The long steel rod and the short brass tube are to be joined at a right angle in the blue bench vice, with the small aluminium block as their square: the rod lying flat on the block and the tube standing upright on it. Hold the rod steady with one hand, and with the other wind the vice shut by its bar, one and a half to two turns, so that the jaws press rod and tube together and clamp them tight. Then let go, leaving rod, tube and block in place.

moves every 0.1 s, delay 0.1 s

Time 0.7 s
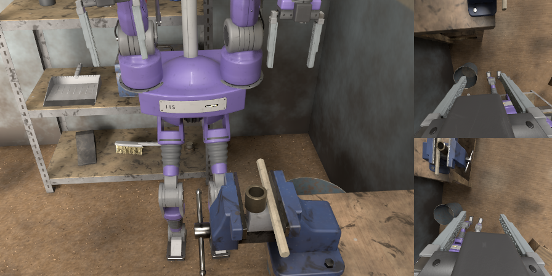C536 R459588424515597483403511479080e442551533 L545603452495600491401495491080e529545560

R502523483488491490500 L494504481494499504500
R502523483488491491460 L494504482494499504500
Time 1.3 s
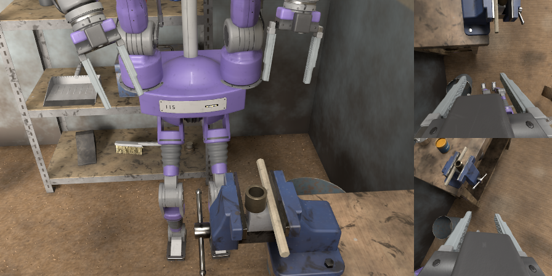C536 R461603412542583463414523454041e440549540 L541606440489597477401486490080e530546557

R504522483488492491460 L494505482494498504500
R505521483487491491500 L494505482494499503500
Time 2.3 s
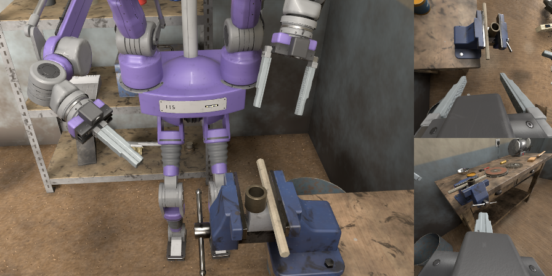C536 R469626395580539454444519419000e434561517 L535612421479587455405472491080e531547551

R515516485488491491500 L494508484494499504500
R517515485487491490500 L494509485494499503500
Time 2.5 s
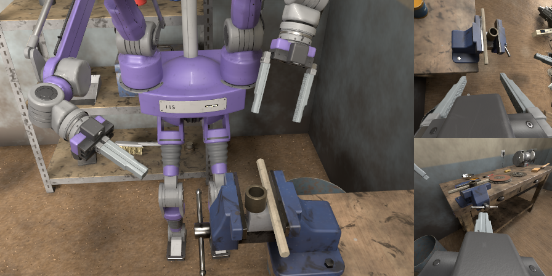C536 R472630391585529456451515414000e433567510 L533614417476584451406468491080e531548549

R519512486487491490500 L495509486494499503500
R521508488488491491500 L495509487494498503500
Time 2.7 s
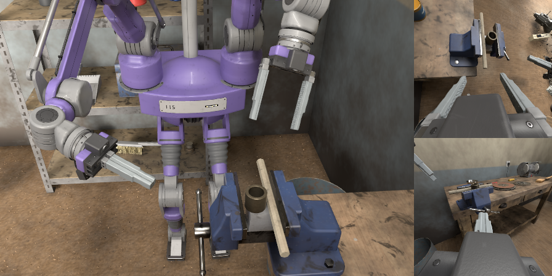C536 R476633388590518460458510410000e433574503 L532616414475581447406466492080e531548548

R519504492489492491500 L496508489494498503500
R515500496490493492500 L497506492495499503500
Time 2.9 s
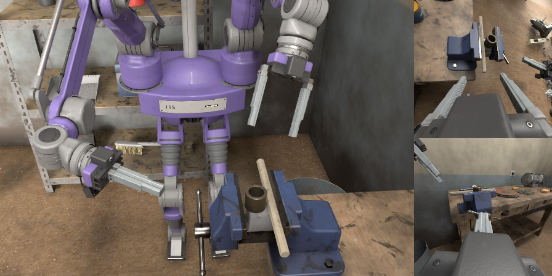C536 R481634386593508465465504407000e433580498 L531618411474578443407464492080e531548548

R509499498493495495500 L498504496496500502500
R503499499497498498500
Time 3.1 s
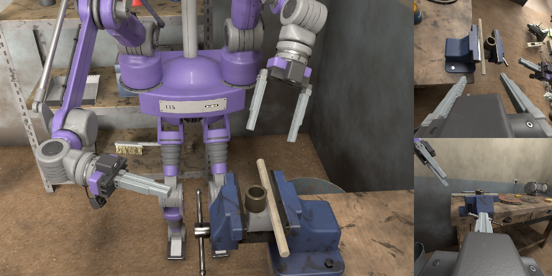C536 R483633386595502469468500405000e434584495 L531619410473576441408462493080e531548547

hold
hold
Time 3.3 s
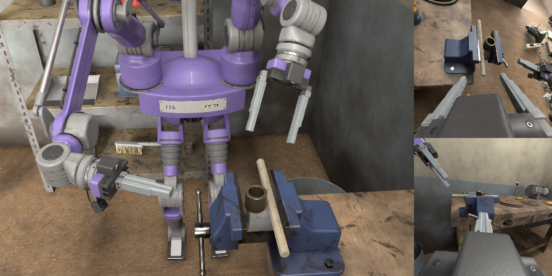C536 R483633386595502469469500405000e434584495 L531619410473575440408462494080e531548548

L500501499500500500460
R503501499 L497509493
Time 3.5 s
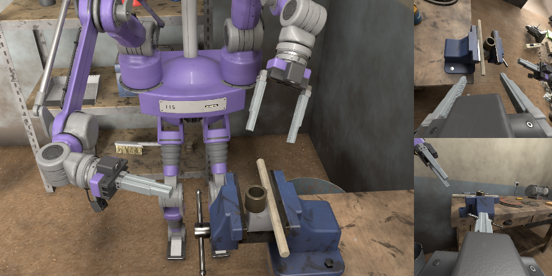C536 R483633386595502469469500405000e434584495 L531619410473575440408462494075e531548547

R506501497 L494518487
R508501496 L492523483
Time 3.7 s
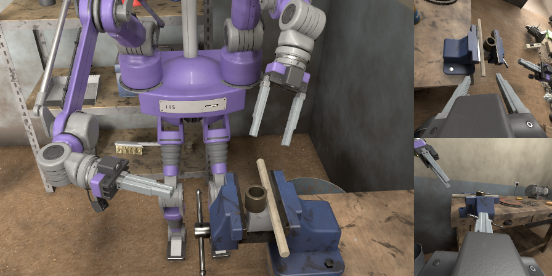C536 R485633385595502469469500405000e434585495 L529624406473575440408462494040e531550544

R509500497 L491524483
R509500498 L492521485
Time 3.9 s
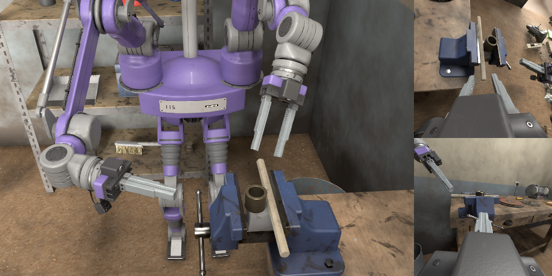C536 R486633384595502469469500405000e435585494 L528628403473575440408462494040e532551540

R509501497 L494517488500501500500
R509501497500501500500 L496512492
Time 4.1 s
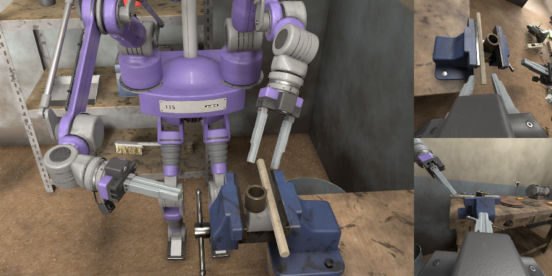C536 R488634384595502469469500405000e436585494 L526632401473575440408462494040e532553536

R508501497 L497508494501500500460
R508500497
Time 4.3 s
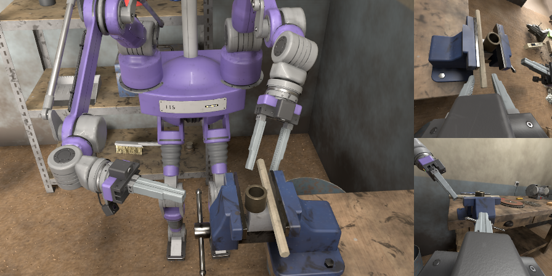C536 R490634383595502468468500405000e437586494 L526634399472576441408462494040e532554534

R509500497 L499501499500500500500
R509501497
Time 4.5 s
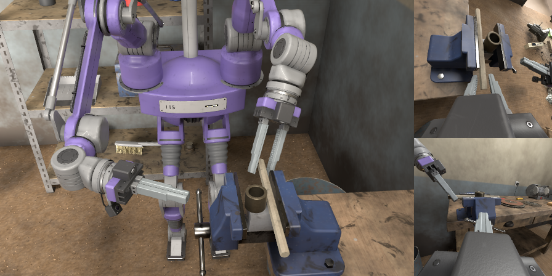C536 R493634383595502468468500405000e437586494 L525634399472576441408462494015e532554534

R508501497
R508500497
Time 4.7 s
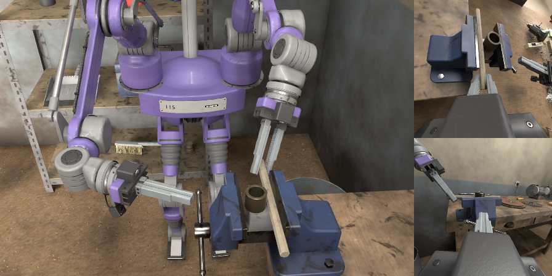C536 R494634382595502468468500405000e438587493 L525634399472576441408462494015e532554534

R509500497500501500500 L501500500500500499500
R509501497 L501501500500500493500
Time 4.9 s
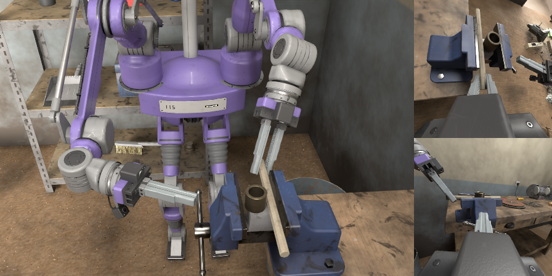C536 R496634381595502468468500405000e439587493 L525634399473576441408462494015e532554534

R508501497 L502501499500500486500
R506500497 L502501498501500482500
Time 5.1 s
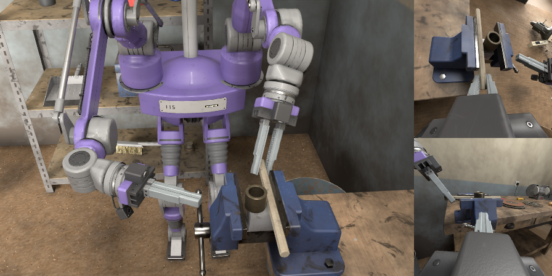C536 R498634381594502467467500405000e440587493 L526634399484579441403475493015e531554534

R505500498 L502500497501501482500
R504501498 L502501497501501483500
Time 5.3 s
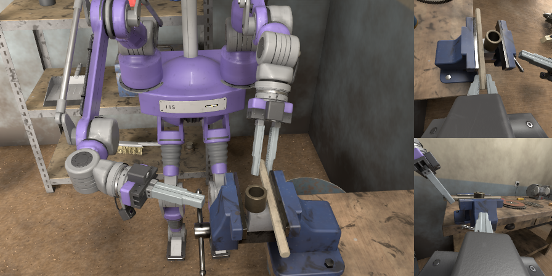C536 R499634380594502467467500405000e440588493 L526634398492581442401486494015e529554534

R503501499 L502501498500500485500
L501500499500500491500
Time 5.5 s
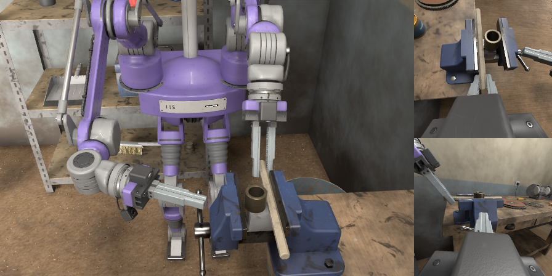C536 R499634380594502467467500406000e440588492 L527635398502582443400498493015e528554533

hold
hold
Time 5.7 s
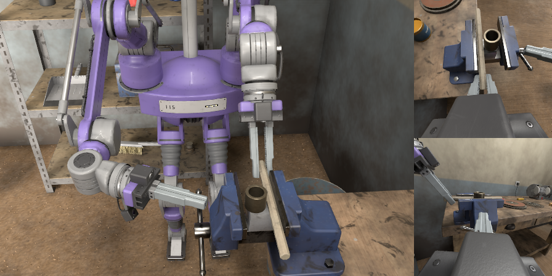C536 R499634380594502467467500406000e440588492 L527635398504582443400500493015e528554533

hold
R500503505500498500500
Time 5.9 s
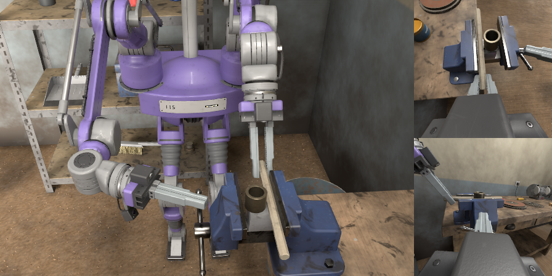C536 R500634380594502467467500406000e440588493 L527635398503582443400500494015e528554533

R499507511500495501500
R499515517501493504500
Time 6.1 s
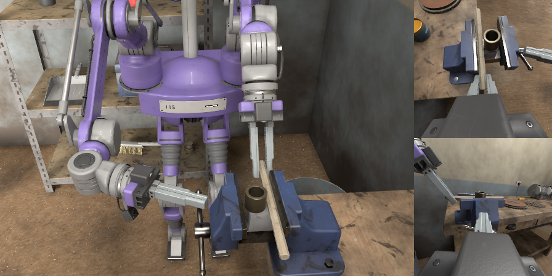C536 R499637383596503472472500404000e440588492 L527635398504582443400500494015e528554533

R500522519502492506500
R500529516502493507500
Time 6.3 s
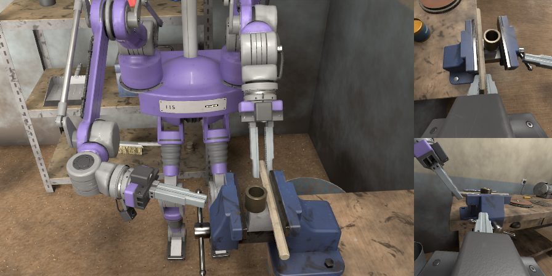C536 R499640386597507476476500403000e440589492 L527635398503582443400500494015e528554533

R500535510502496508500
R500537499502501508500
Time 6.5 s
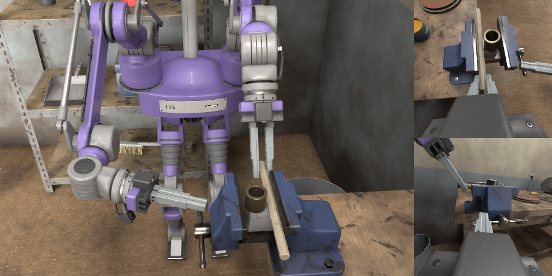C536 R499649388597514479479500402000e440591491 L527635398503582443400500494015e528554533

R500537489502505507500
R500533480502509507500
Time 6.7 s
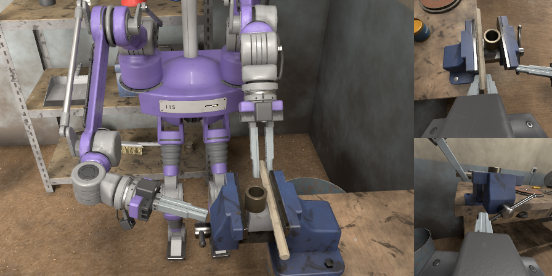C536 R500657385595519475474500403000e440594490 L527635398503582443400500494015e528554533

R501526471502513506500
R501517465501516504500
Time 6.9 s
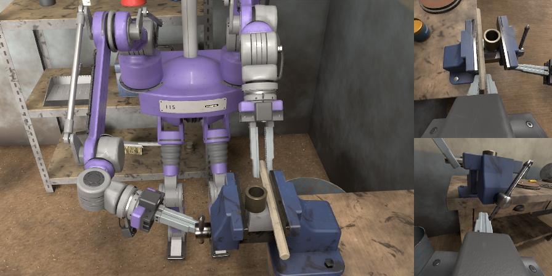C536 R500660381592522468468500405000e441596489 L527635398504582443400500494015e528554533

R501509461501517502500
R499498461500517500500
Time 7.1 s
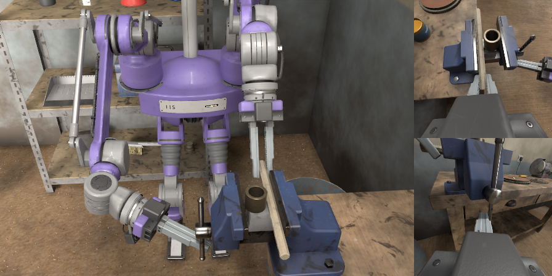C536 R501662371586523455454500411000e443597488 L527634398503582443400500494015e528555533

R498488462499517498500
R497478468497515496500
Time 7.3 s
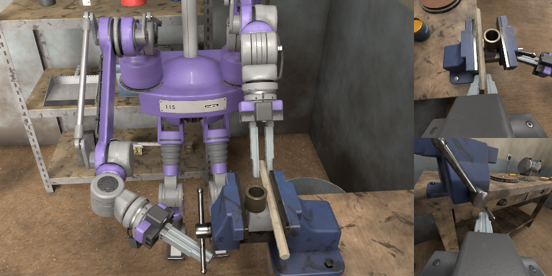C536 R501659364581521445444500417000e445598488 L527634398504582443400500494015e528554533

R496471476496512495500
R497466486495507494500
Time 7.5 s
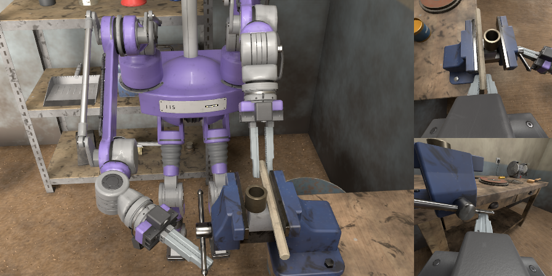C536 R501654360578518440439500421000e445596489 L527634398503582443400500494015e528554533

R500464494495503493500
R502463502495499493500
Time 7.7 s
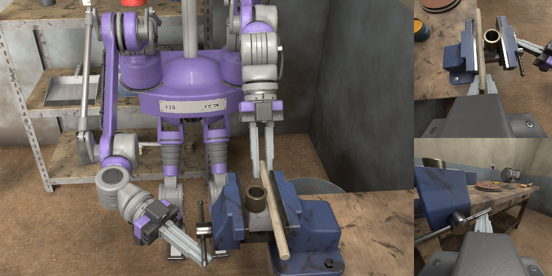C536 R501647359577512437437500422000e446594490 L527635398504582443400500494015e528554533

R503464511495494493500
R504469521496489494500
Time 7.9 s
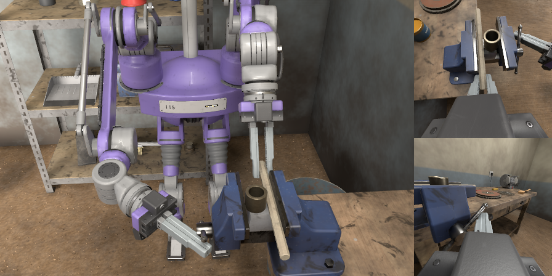C536 R501640361580506440440500420000e445591491 L527634398504582443400500493015e528554533

R503475529497486495500
R502484536498484497500
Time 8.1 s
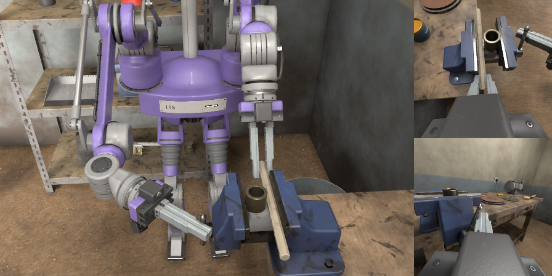C536 R501634367586501448448500414000e443589492 L527635398504582443400500493015e528554533

R501494539500483499500
R501505539501483501500
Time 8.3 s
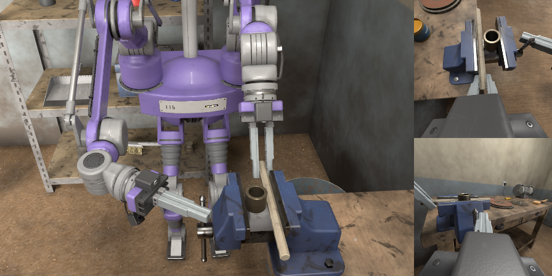C536 R501633375591501459459500409000e442588493 L527635398504582443400500494015e528554533

R500514537501485503500
R500523531502487505500
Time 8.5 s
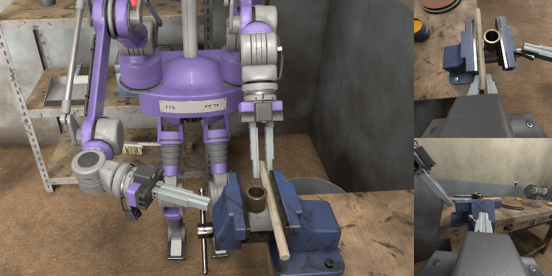C536 R501636382595503470470500405000e441587493 L527635398504582443400500494015e528554533

R500529523502490507500
R500535513502494508500
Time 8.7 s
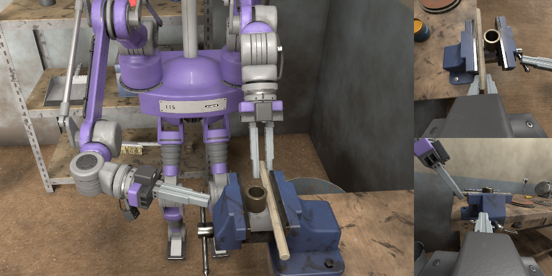C536 R501642388597508477477500403000e440589492 L527635398504582443400500494015e528554533

R500537504502498508500
R500537493502503508500
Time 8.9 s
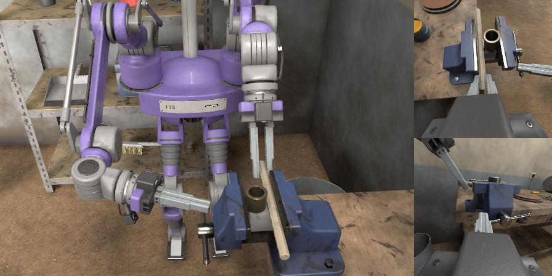C536 R501649389597513479479500402000e440591491 L527635398503582443400500494015e528554533

R500535484502507508500
R500530474502511507500
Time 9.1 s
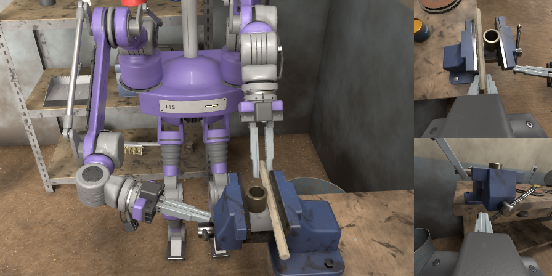C536 R501656386595519475475500403000e441594489 L527635398503582443400500494015e528554533

R501523467502515505500
R500514462501517503500
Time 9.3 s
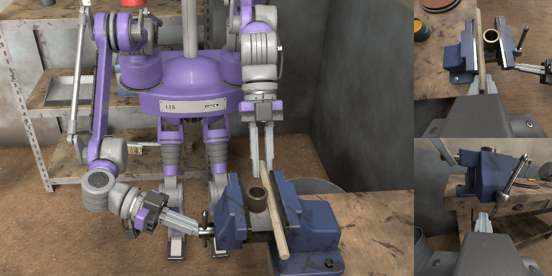C536 R502661379591523466465500406000e442596488 L527635398504582443400500494015e528554533

R500504460500518501500
R499493461499517499500 L499500500
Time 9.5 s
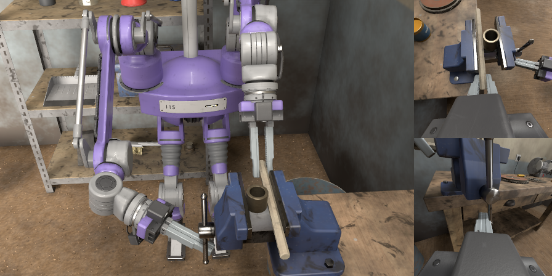C536 R503662371586523455454500411000e444598488 L527634398504582443400500493015e528555533

R497483465498516497500 L499500501
R496475472497513495500 L499500502
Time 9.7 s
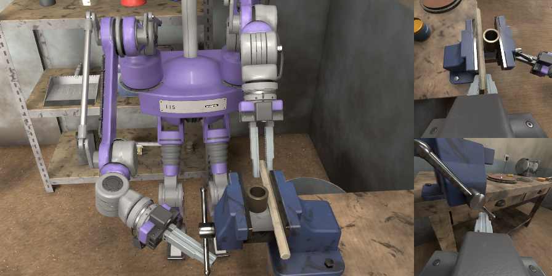C536 R503659364581521445444500417000e446597488 L527635398504582443400500493015e528554534

R496469481496510494500 L499500502
R497469489496506495500 L499500502
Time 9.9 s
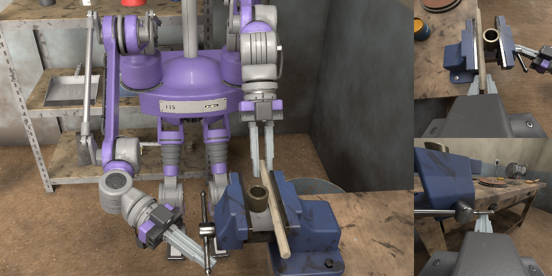C536 R502653360578516439438500421000e446596489 L527635399504582443400500493015e528554534

R499471496496502495500 L499500503
R501474500496500495500 L499500503
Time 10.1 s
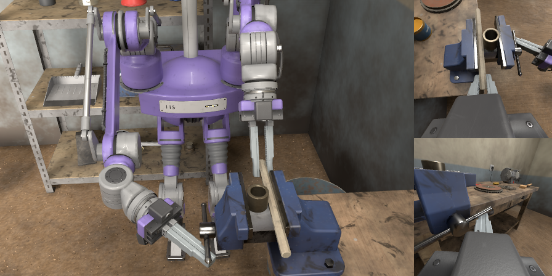C536 R502646359577511437437500422000e446594490 L527635399504582443400500493015e528554534

R502477503497498495500 L499500503
R503482506497497496500 L499500503
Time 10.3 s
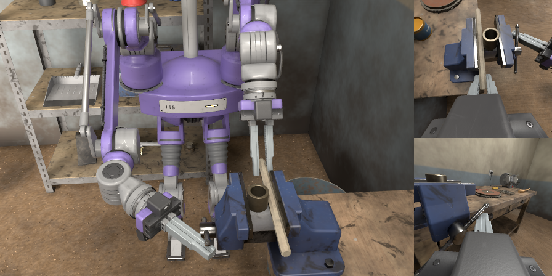C536 R502642360578508438438500422000e446592490 L527635400504582443400500493015e528554535

R503486507498497498500
R502490506499497498500 L499500502
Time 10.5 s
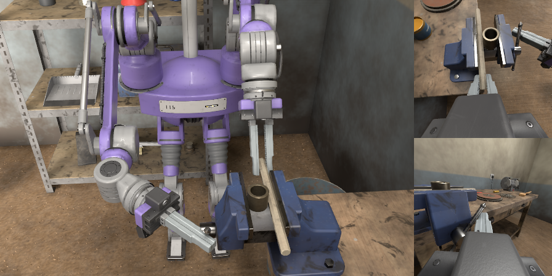C536 R503639361579506440439500420000e446591491 L527635400504582443400500493015e528553535

R502493505
hold
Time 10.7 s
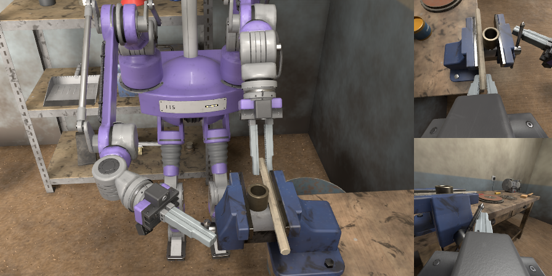C536 R503638362580504441441500419000e445591491 L527635400504582443400500493015e528553535

R502498501500499500500
hold
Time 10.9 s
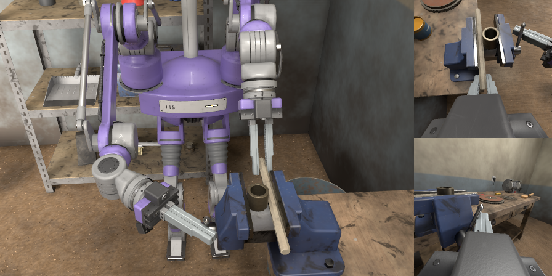C536 R503638362581504441441500419000e445591491 L527635400504582443400500493015e528553535

L499500500
R501499501
R501495505499498499500
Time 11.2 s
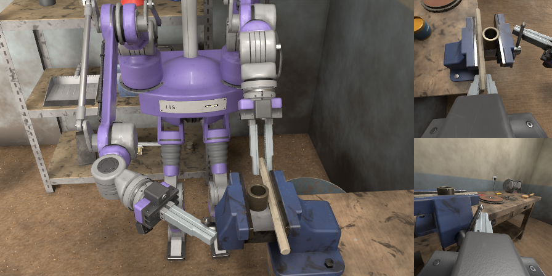C536 R503638362581504441441500419000e445591491 L527635400504582443400500493015e528553535

R501491511498495498500
R501488519499491498500 L500500500
